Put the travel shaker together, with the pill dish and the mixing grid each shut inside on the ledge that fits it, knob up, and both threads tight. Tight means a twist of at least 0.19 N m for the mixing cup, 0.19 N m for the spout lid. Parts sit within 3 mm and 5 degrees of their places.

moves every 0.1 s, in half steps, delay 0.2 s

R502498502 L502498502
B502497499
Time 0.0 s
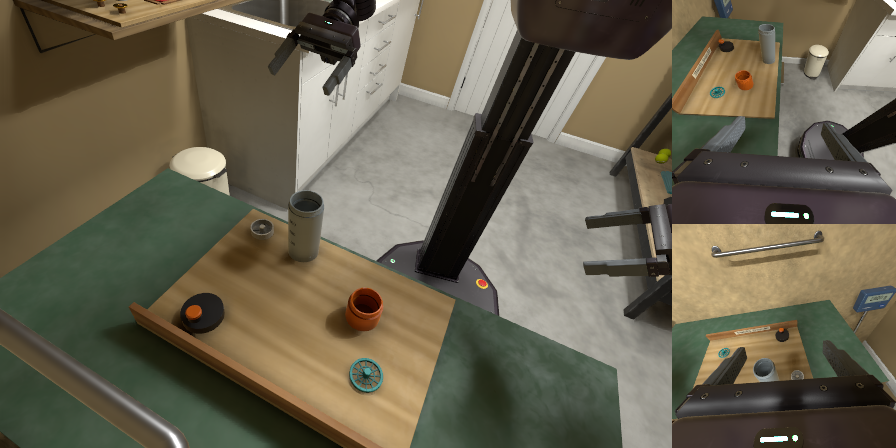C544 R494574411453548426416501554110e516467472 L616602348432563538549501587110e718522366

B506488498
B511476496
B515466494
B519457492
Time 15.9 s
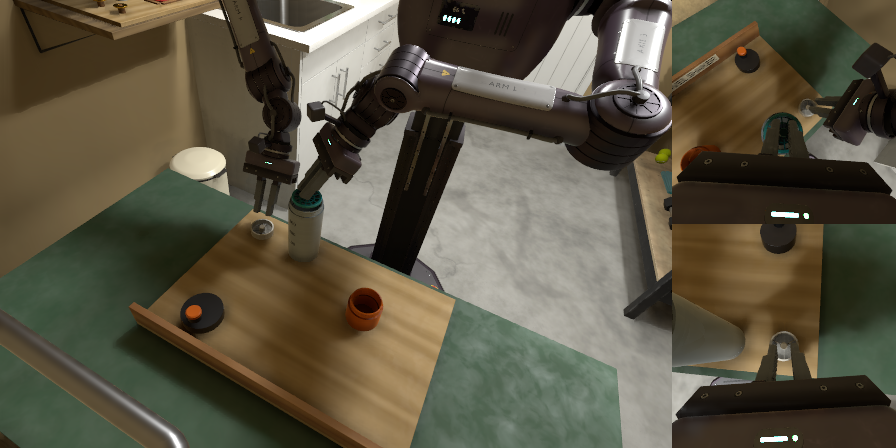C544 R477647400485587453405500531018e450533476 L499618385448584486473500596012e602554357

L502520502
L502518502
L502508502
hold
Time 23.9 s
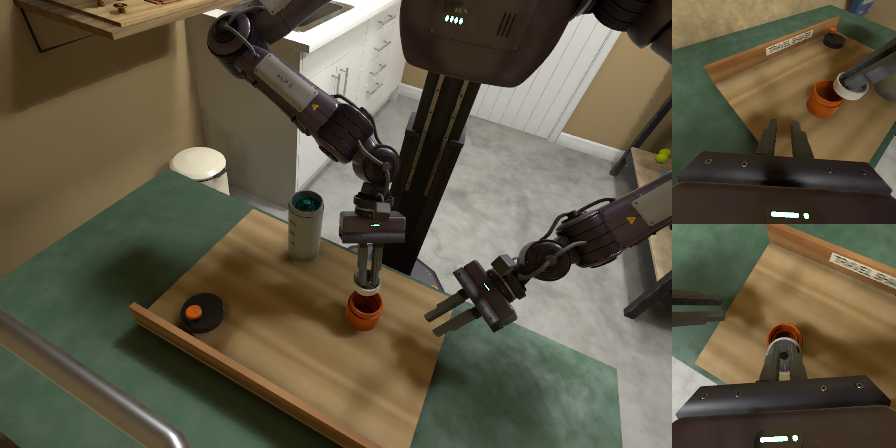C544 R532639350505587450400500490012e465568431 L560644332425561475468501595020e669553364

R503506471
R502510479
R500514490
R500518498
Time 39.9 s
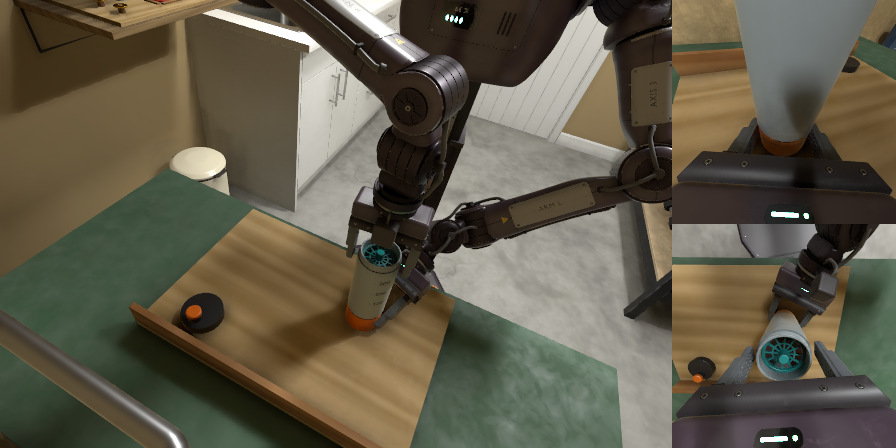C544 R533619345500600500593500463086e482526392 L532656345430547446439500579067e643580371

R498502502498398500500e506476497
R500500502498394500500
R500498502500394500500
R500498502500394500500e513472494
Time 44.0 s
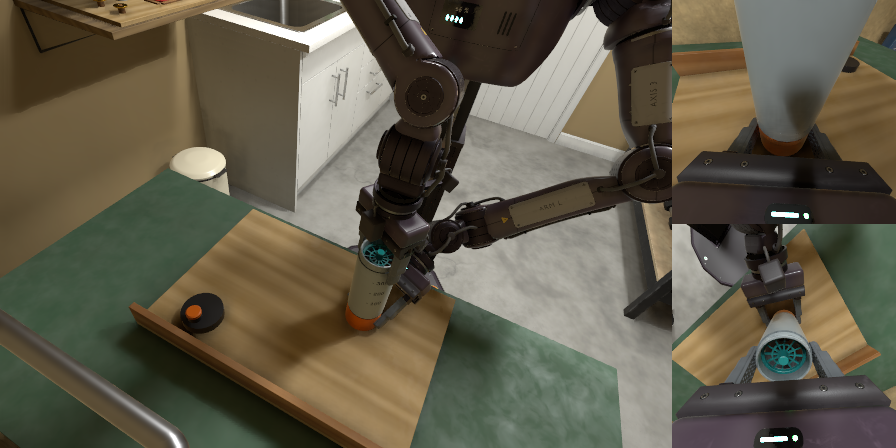C544 R533619345500600500543500410071e491505390 L532656345430547446439500579067e643580371

R498500502500602500500
R500500502500604500500
R500500502500604500500
R500500502500602500500
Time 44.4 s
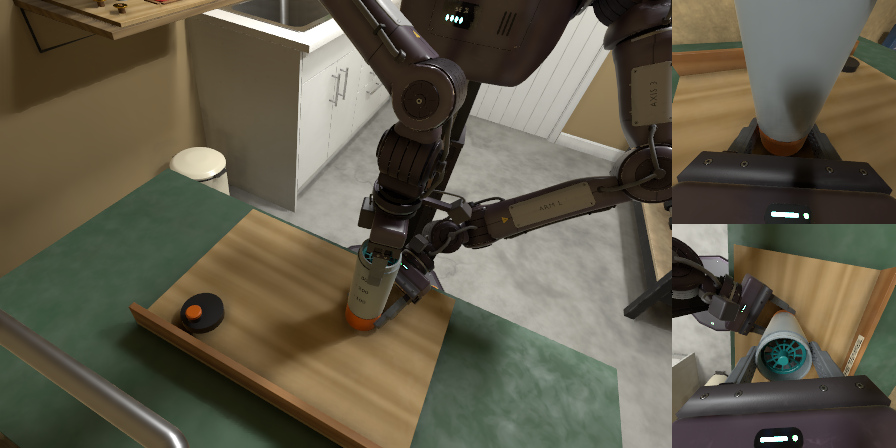C544 R533620345500600500467500406071e487512390 L532656345430547446439500579067e643580371

R500500502498602500500
R500500502498602500500
R498500500500602500500e496522501
R500500500500602500500
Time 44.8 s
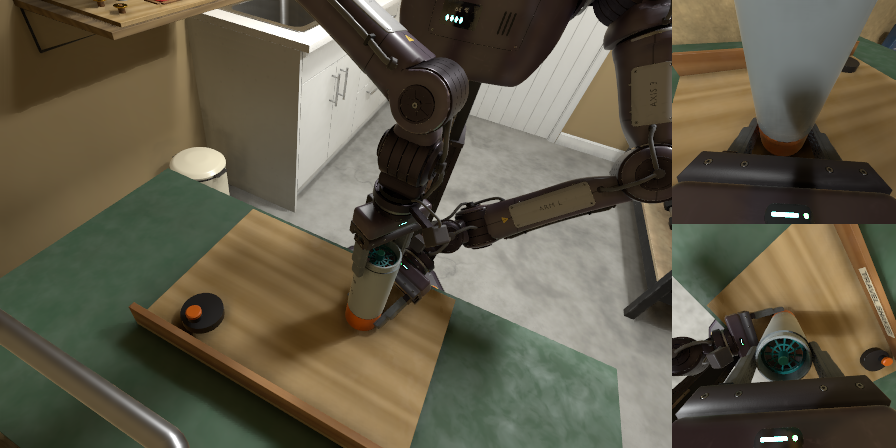C544 R533620346500600500409500458071e484519391 L532656345430547446439500579067e643580371

R500500502498604500500e500506500 Le496502501
R500500502498604500500
R498500500500602500500e504498499
R498500500500602500500
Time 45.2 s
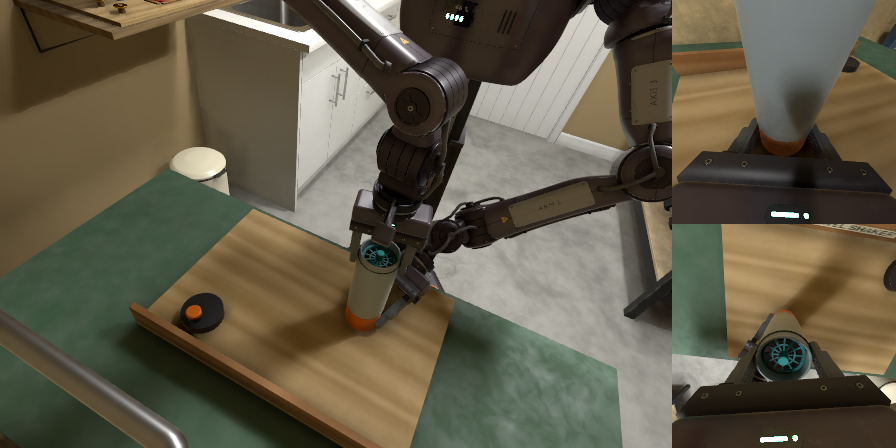C544 R533620346500600500406500535071e483522391 L532656345430547446439500579067e642580372

R500500502498604500500e504498497 Le500502500
R498500502498604500500
R498500502500602500500e502500500
R498500502500602500500e502498498
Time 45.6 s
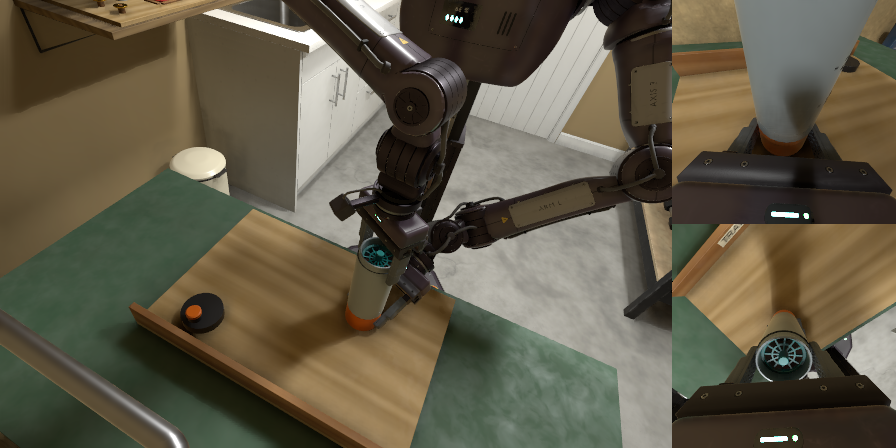C544 R533620345500600500459500591071e482522392 L532656345430547446439500579067e642580371

R500500502500602502500e506498497 Le498500500
R498500502500604502500e506504497
R498500502500604500500e504500499
R498500502500602500500e500500498
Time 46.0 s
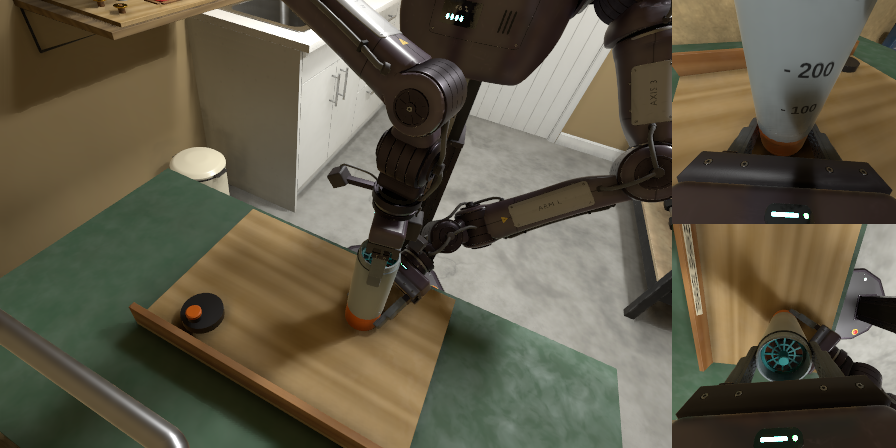C544 R533620345500600500536500593071e483522391 L532656345430547446439500579067e642580372

R500500502500602500500e504498497 Le494494503
R498500502500602500500e504502497 Le498500500
R500500502500602500500
R500500502500600500500
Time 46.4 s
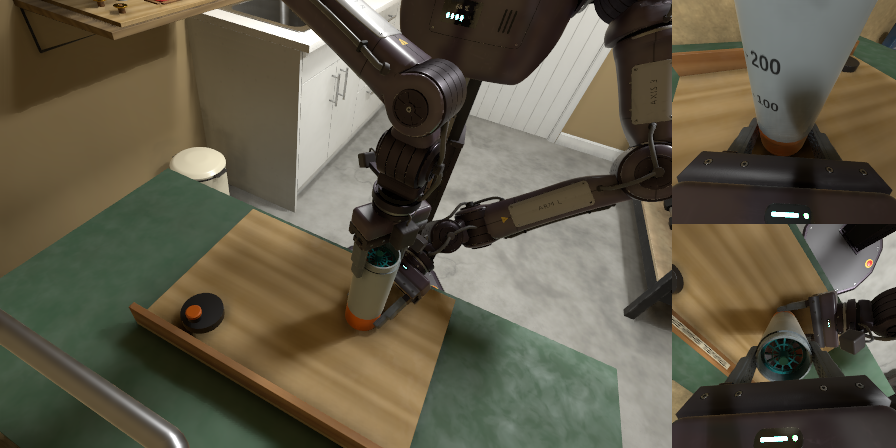C544 R533620345500600500592500540071e483522391 L532656345430547446439500579067e642580372

R498500502500568500500
R499500504500526500500
hold
hold
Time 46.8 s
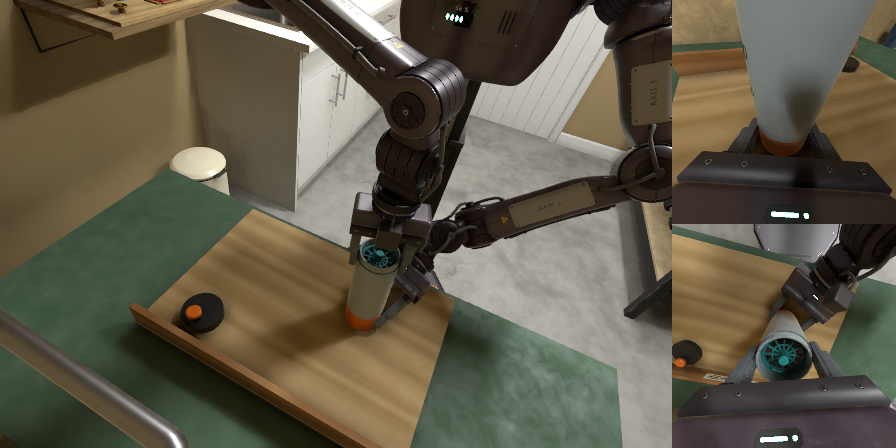C544 R532620345500600500598500482071e482527392 L532656345430547446439500579067e642580371

R500500502500500500515
hold
hold
hold
R502498502500496500500
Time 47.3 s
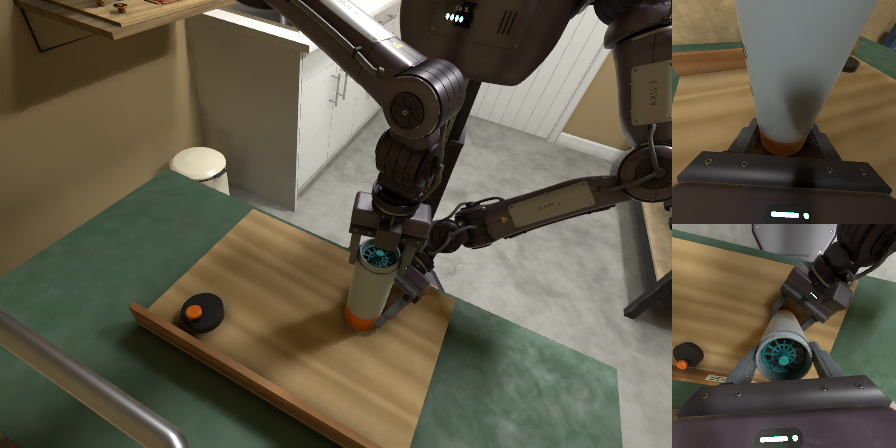C544 R532620345500600500598500481078e481527392 L532656345430547446439500579067e642580371

R502498502500462500500e507484495
R500498502500420500500
R500498502500398500500
R500498502500394500500e511474494
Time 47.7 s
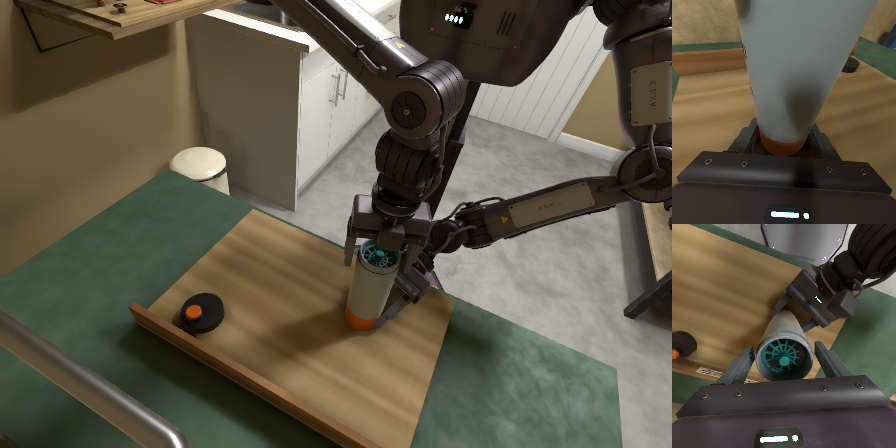C544 R532620345500600500600500502086e482525392 L532656345430547446439500579067e643580371

R500498502500394500500
R500498502500392500500
R501498504500392500500e513470496
R500498502498394500500
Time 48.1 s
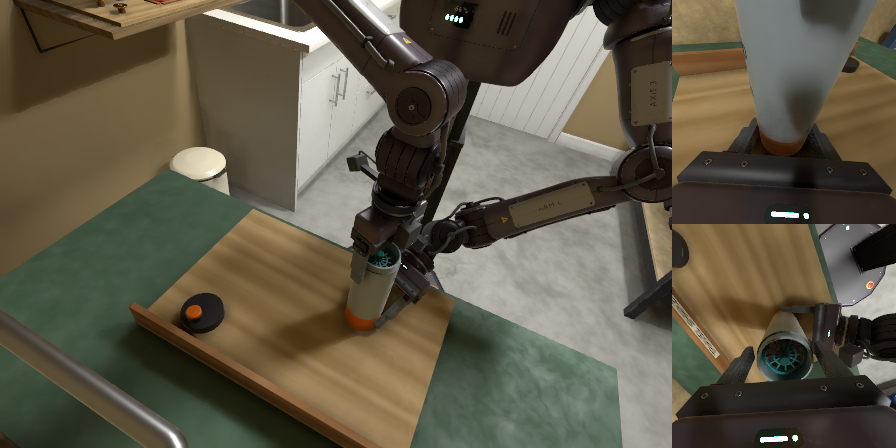C544 R533620345500600500567500574086e484520391 L532656345430547446439500579067e642580371

R500498502498394500500
R500500502500396500500e519472495
R500500502500430500500
R500498502500472500500
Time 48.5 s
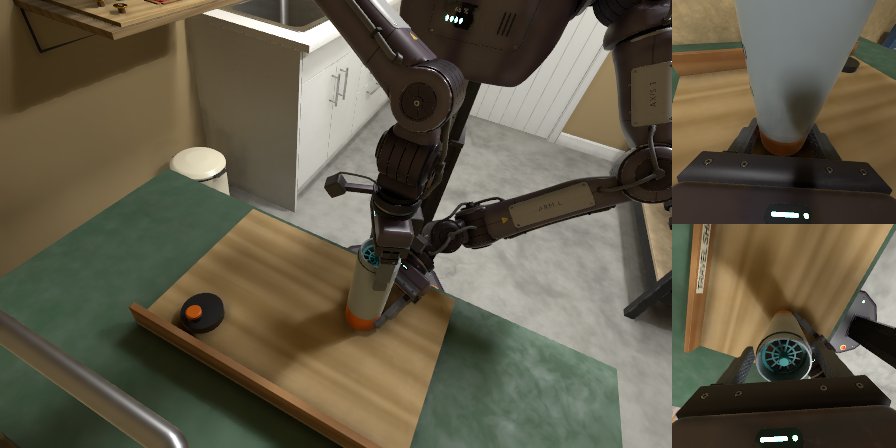C544 R533620345500600500491500600086e486513390 L532656345430547446439500579067e643580371

hold
hold
R500498502500502500460
R500498502500502500460
R500500502500500500460
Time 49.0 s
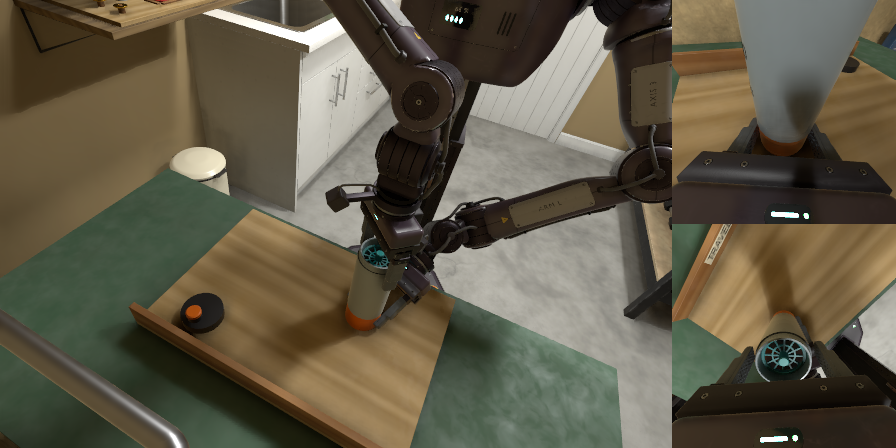C544 R532620345500600500469500595086e488510390 L532656345430547446439500579067e643580371

R500500502
R500498502500500500460
R500498502500500500490
R500498502500502500490
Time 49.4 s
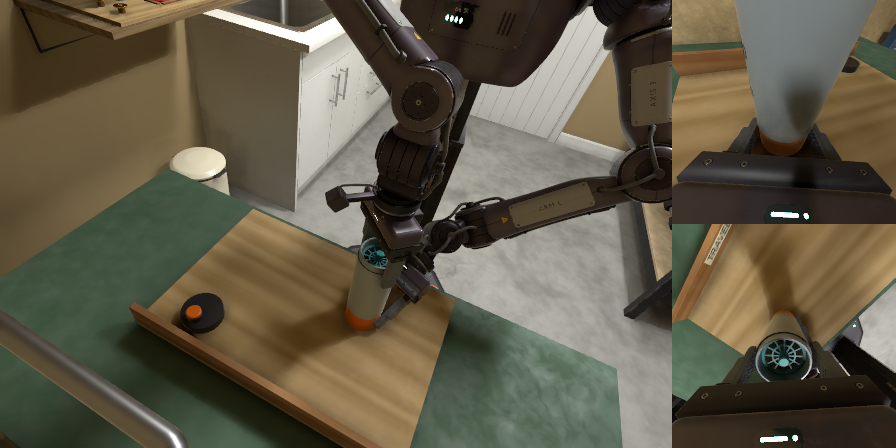C544 R532620345500600500470500595072e488510390 L532656345430547446439500579067e643580371

R500498502500536500490
R500498502500576500500
R500498502498596500500e488526502
R500498502498602500500
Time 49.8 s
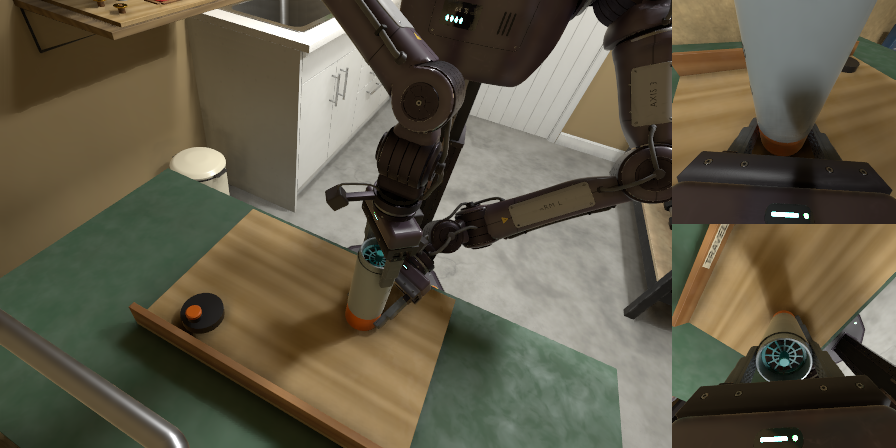C544 R533620345500600500481500598072e488512390 L532656345430547446439500579067e643580371

R500498502500602500500
R500498502500600500500e492526501
R500498502500580500500
R500498502500556500500
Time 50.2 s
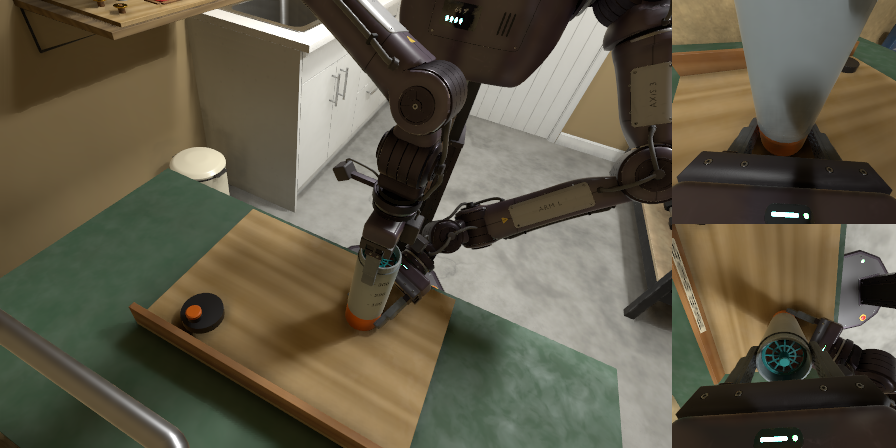C544 R533620345500600500554500584072e484518391 L532656345430547446439500579067e643580371

R500498502500544500500
R500498502498542500500
R500498502500544500500
R498498500500544500500
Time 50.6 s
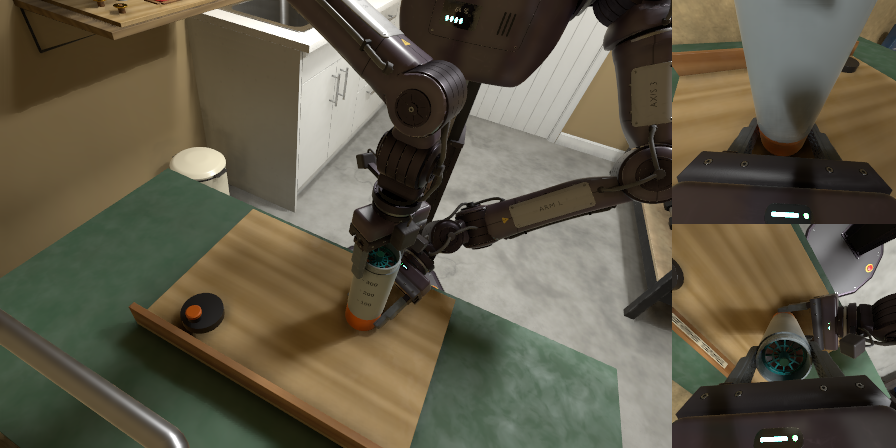C544 R533620345500600500587500549072e483522391 L532656345430547446439500579067e643580371

R498498500500534500500
R498498502498522500500
R500498502498518500500e504496499
R500498502500498500500e504500497 L500498502500498500500
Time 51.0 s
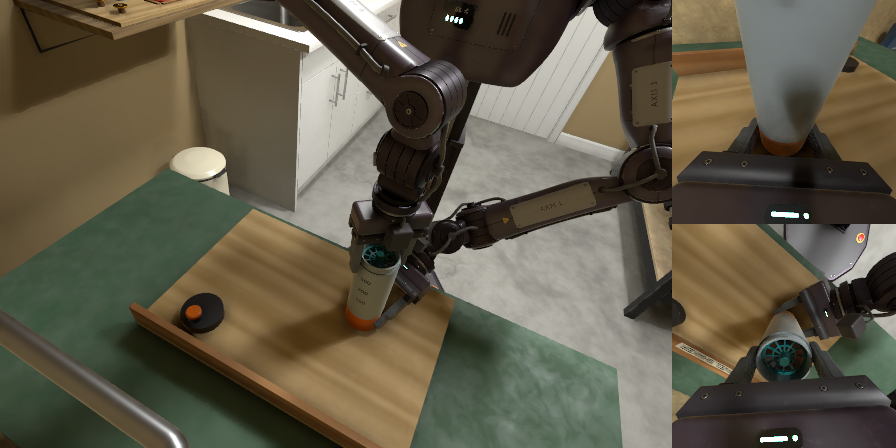C544 R533620346500600501597500522072e482524392 L532656345430547447440500580067e643580371

hold
hold
hold
hold
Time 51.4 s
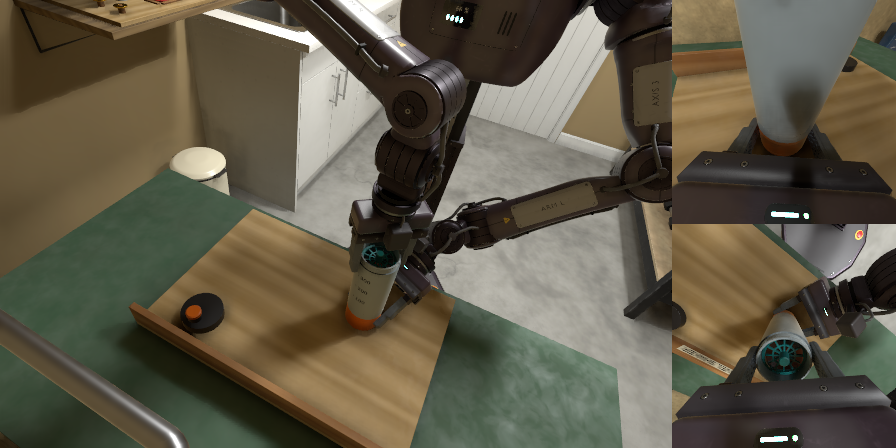C544 R533620345500600500598500521072e482524392 L532656345429547447440499580067e643580371

R500498502500500500519
hold
hold
hold
hold
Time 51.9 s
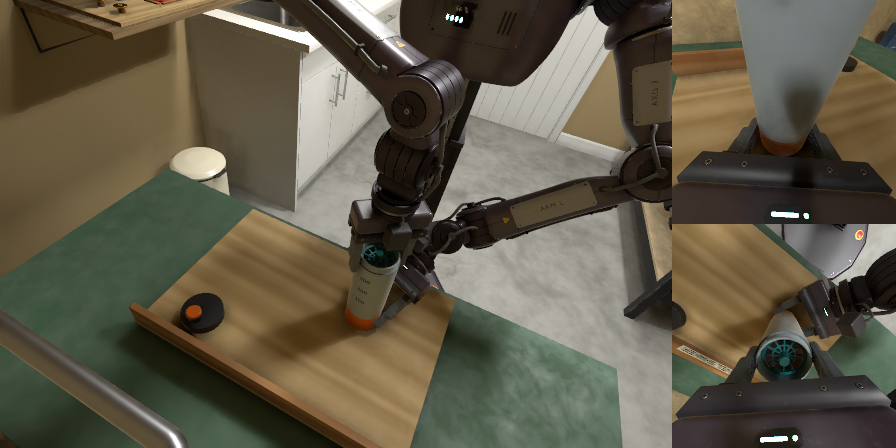C544 R532620346500600500598500521077e482524392 L532656345429547447440500580067e643580371

hold
R500496502
R500482502e504478497
R500468502e506464499 Le500502498
R500456502e504462501
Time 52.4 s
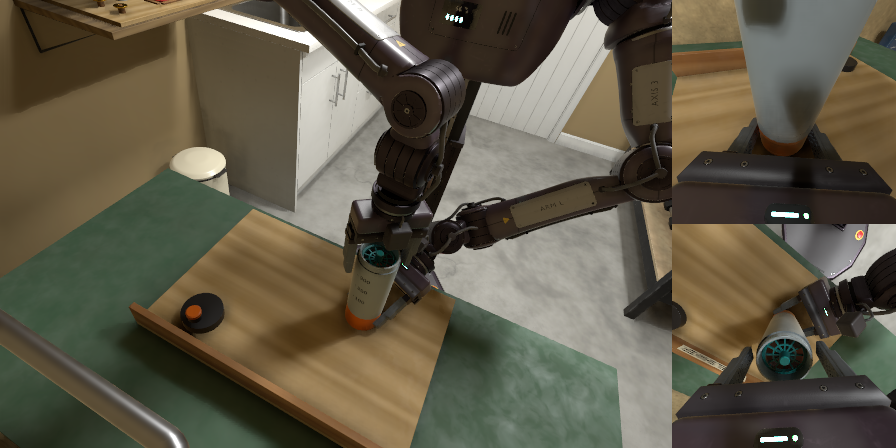C544 R532620345500600500598500522091e482524392 L532656345429547447440500580067e643580371

R497454505502494500500e505458503
R486458500500478500500e503454506
R468474502500456500500e488466514
R439482501500434500500e477472522
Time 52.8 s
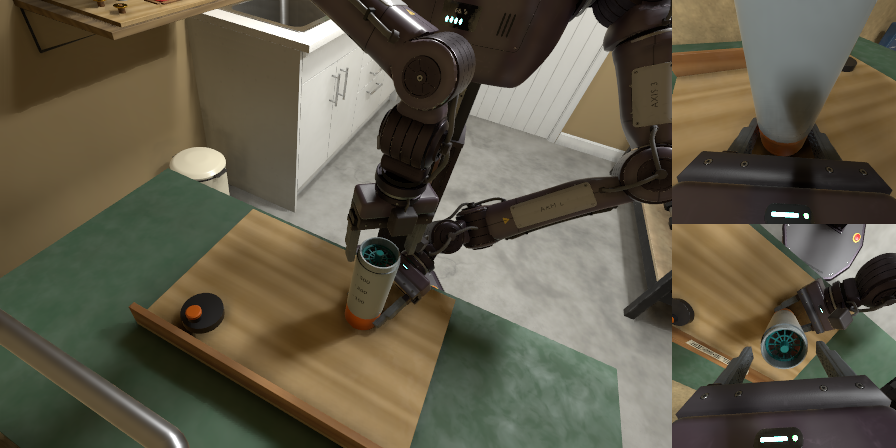C544 R532612345500600500597500523091e482515393 L532656345429547447440500580067e643580371

R414488499500420500500e465480531
R402492499500412500500
R398500500500410500500
R402510499500410500500
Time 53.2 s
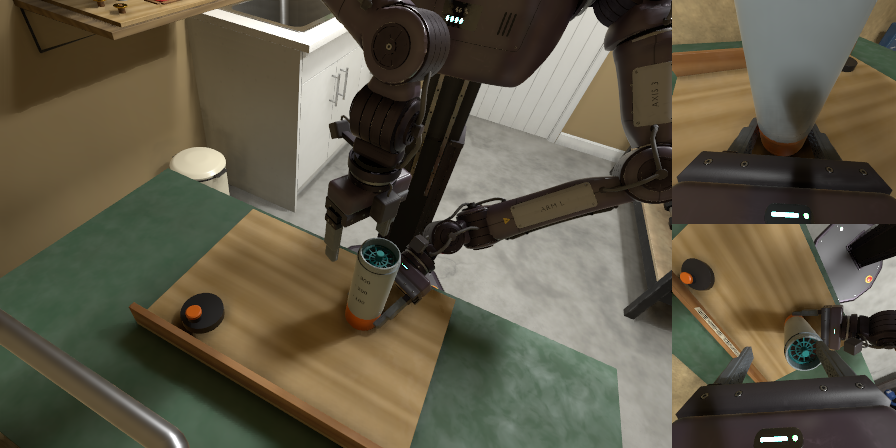C544 R520607345500600500576500565091e477508398 L532656345429547447440500580067e643580371

R408520498500410500500e475512521
R412532497498408500500e473534517
R414544499498408500500e476544512
R418552498500408500500e483544507
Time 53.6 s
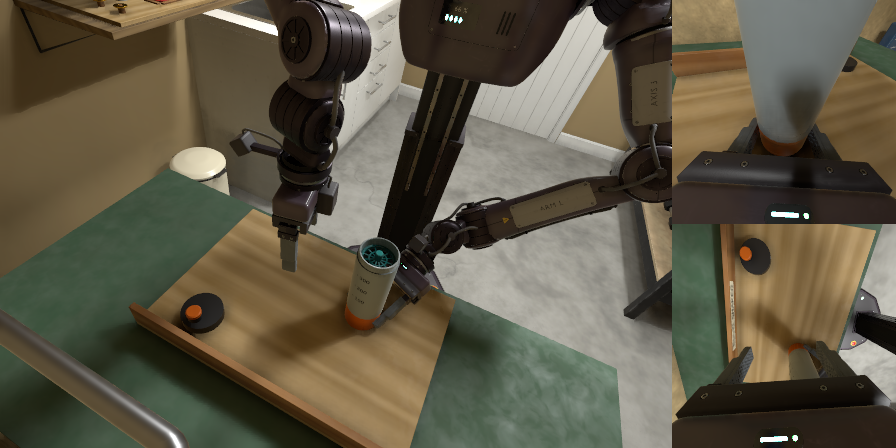C544 R498609344500600501518499598091e470507405 L532656345429547447440500580067e643580371

R423558499500408500500e492546499
R425564499498408500500e494550499
R429566498498410500500e495556497
R431570500498410500500e505556491
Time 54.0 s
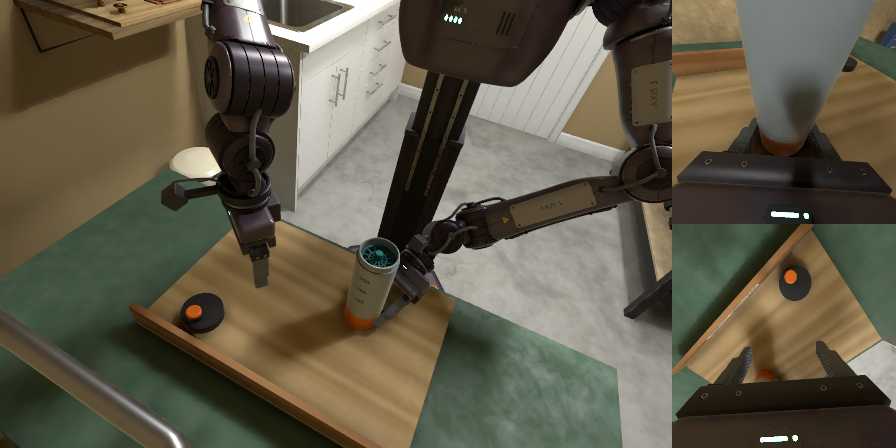C544 R479621343501600501450499586091e465516407 L532656345429547447440500580067e643580371

R435570499498410500500e512556486
R445566499498418502500e517554483
R460556501498430502500e519548482
R478542502498450500500e517538483
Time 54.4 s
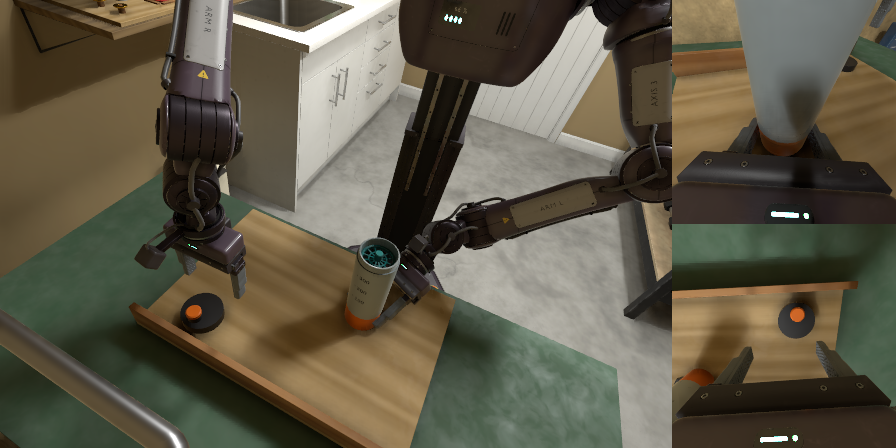C544 R463637343501600501406500534091e465528406 L532656345429547447440500580067e643580371

R492526499498470500500e516524487
R500510502500486500500e512514490
hold
hold
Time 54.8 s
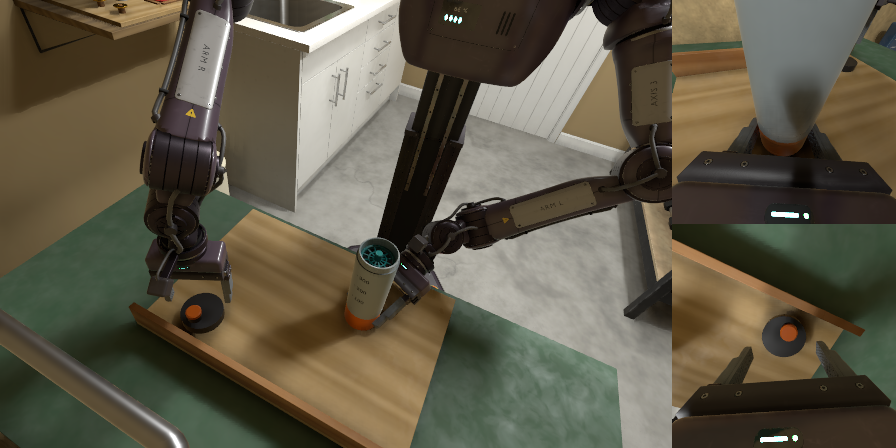C544 R457647342500600500400500495091e468535404 L532656345429547447440500580067e643580371

hold
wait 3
R504496501
hold
hold
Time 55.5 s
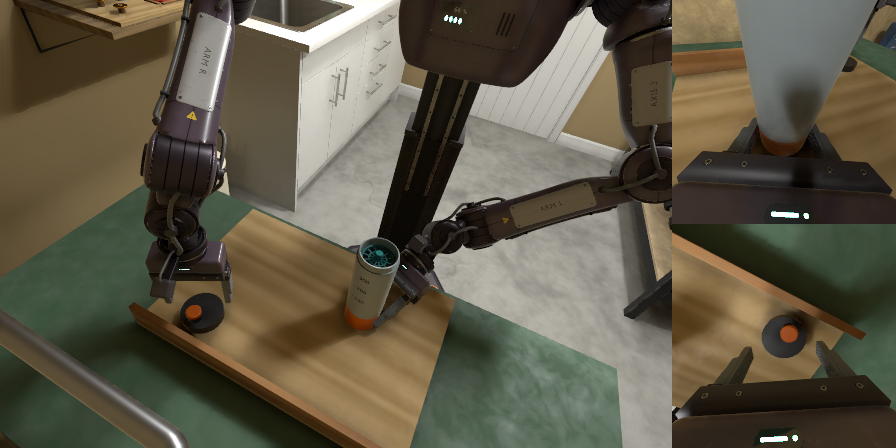C544 R457648342500600501400500494091e468536404 L532656345429547447440500580067e643580371

R503498504
hold
R502510502498500502500
R502528500
R502540500
R502542500
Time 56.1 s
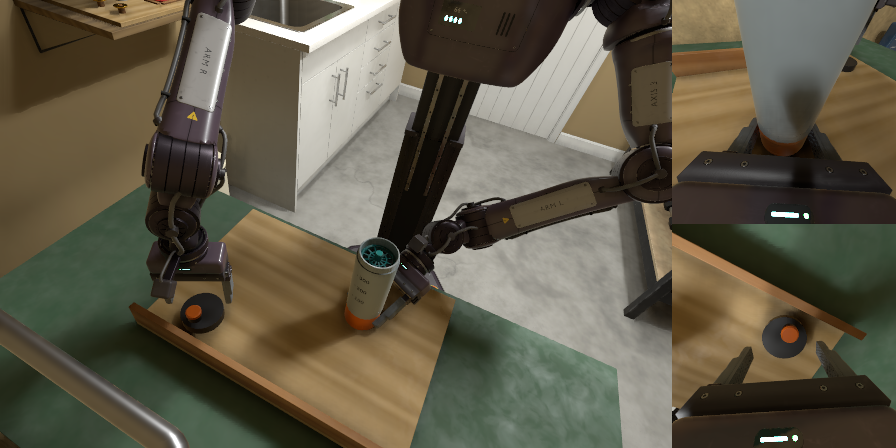C544 R457649342500600500400500494091e468536404 L532656345429547447440500580067e643580371

R502536502
R503526504
R503512504
R503502504
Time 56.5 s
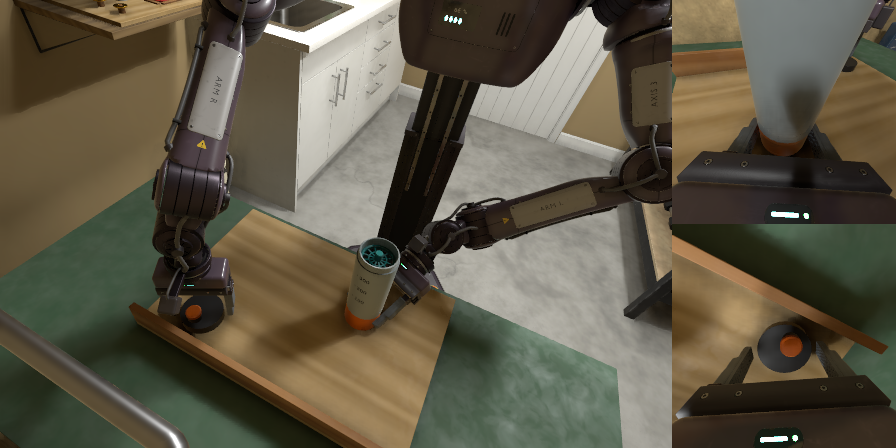C544 R457658342500600500400500494091e473543401 L532656345429547447440500580067e643580371

hold
hold
R502496502500500500460
R502496502500500500460
R503498504500500500460
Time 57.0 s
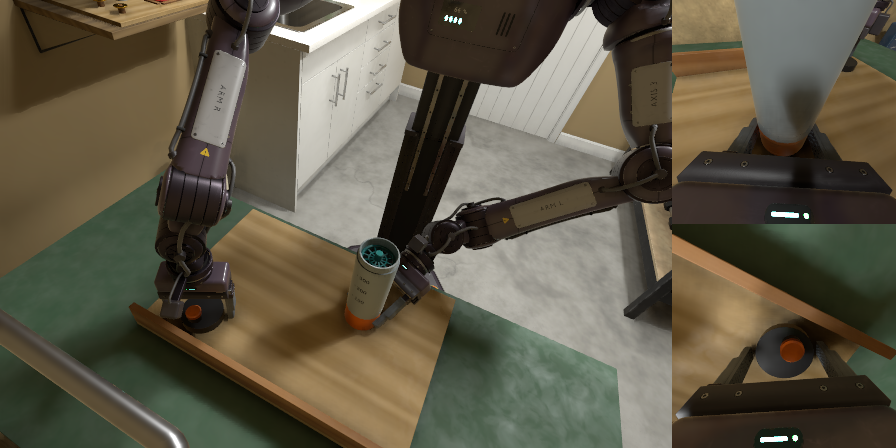C544 R457660342500600500400500494091e474545401 L532656345429547447440500580067e643580371

hold
R503498504498500500460
R503496504498500500490
R503496504500500500490
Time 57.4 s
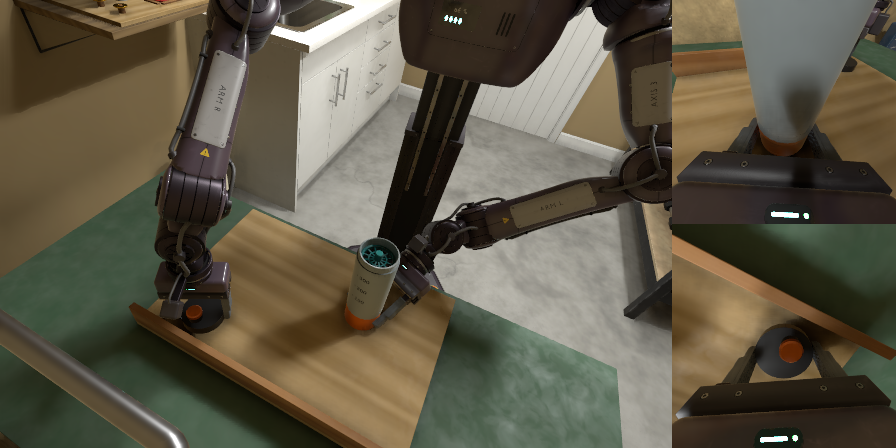C544 R457660342500600500400500494076e474545401 L532656345429547447440500580067e643580371

R504482501500490500490
R511462502500476500500
R527438505500458500500e475458510
R550422506500444500500e472452515
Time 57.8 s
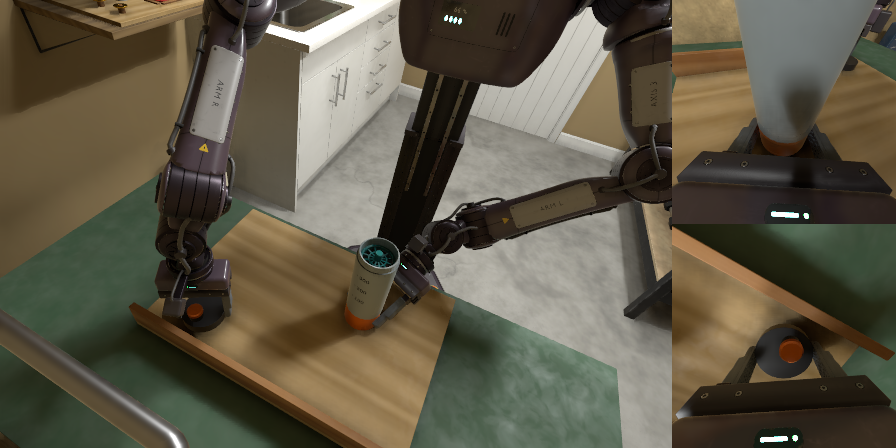C544 R457657341500600499401500488076e473543401 L532656345429547447440500580067e643580371

R564416505500436500500e481442505
R574418505502434502500e495438497
R580420504502434502500
R580424504502434500500
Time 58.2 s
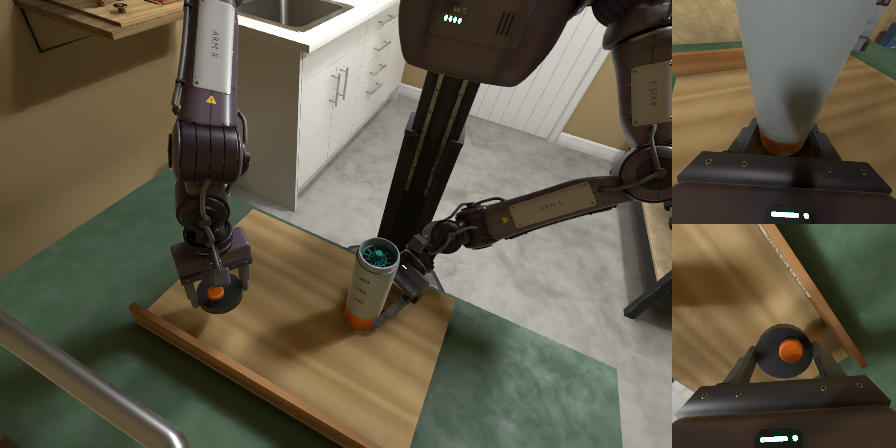C544 R468641342500600499415499447076e466531405 L532656345429547447440500580067e643580371

R580426506502436500500
R582426506502436500500
R582426506502436500500
R584428506500436500500
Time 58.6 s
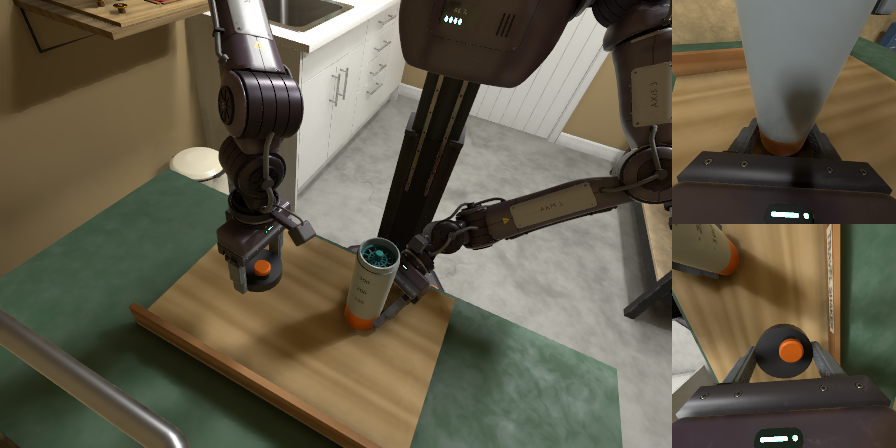C544 R486624343499600500452499412076e467518405 L532656345429547447440500580067e643580371

R582436504500436500500
R578444505502440500500
R570460504502450500500
R557480502500462500500
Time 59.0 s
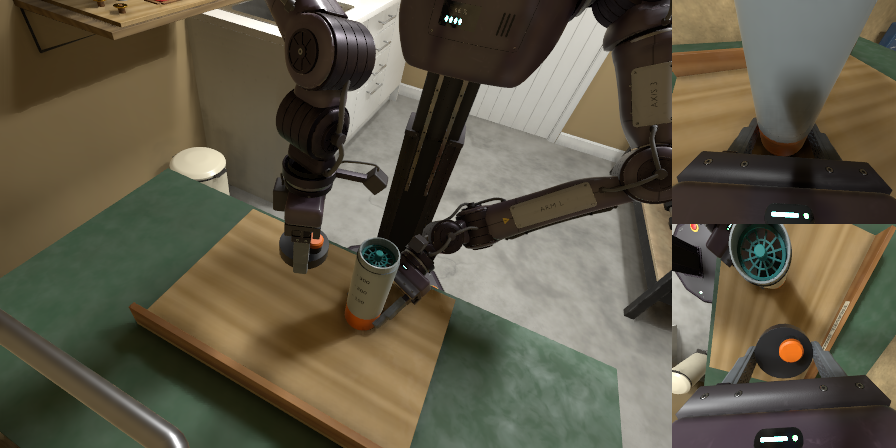C544 R504610344499600500499500400076e471507403 L532656345429547447440500580067e643580371

R558498504500464498500
R564508505500462498500
R558510504500466500500
R543508505500474500500
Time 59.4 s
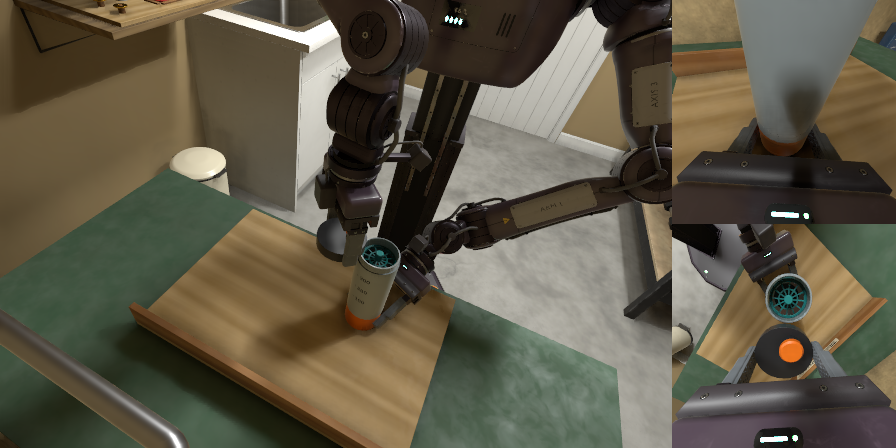C544 R518606344500600500531500405076e478503399 L532656345429547447440500580067e643580371

R525504504500486500500
hold
hold
hold
